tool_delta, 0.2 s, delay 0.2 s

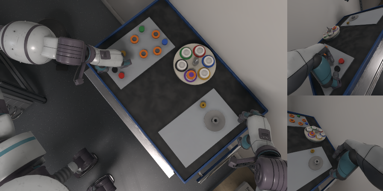R 347 887 25, 0 100 1, 27 -1 96, 46, tips 21 25 153, 34 92 155, 9 91 155. L -123 1010 287, 1 100 0, -97 1 -22, 25, tips 24 -26 133, 25 -89 135, 8 -55 93. Base. Camera 1042, 0 99 17, 100 0 0

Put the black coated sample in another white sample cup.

R500500500500500500501t500500500i500500500m500500500 L500500507500500500495t500497500i500503500m500500500 B500500500
